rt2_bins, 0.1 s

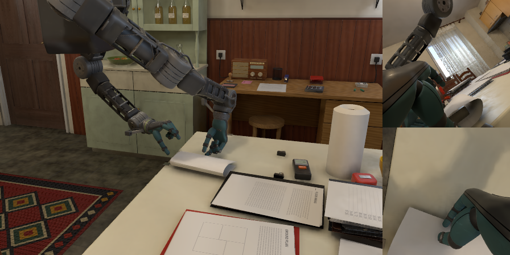R 393 55 36, -54 -61 -58, 39 43 -81, 4, tips 15 33 124, 16 61 125, 7 44 75, -10 40 66. L 264 48 71, 57 -55 -62, -45 42 -79, 58, tips 16 3 124, 15 -96 125, 6 -44 74, -10 -40 66. Base. Camera 323 -1153 539, 1 95 -32, 100 -1 -1

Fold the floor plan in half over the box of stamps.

0 129 128 130 130 127 128 243 128 128 128 128 128 128 128 128 128 128 128 128 128 128 128 128 128 128 102 128 128 128 128 128 128 128 128 128 128 128 128 128 128 128
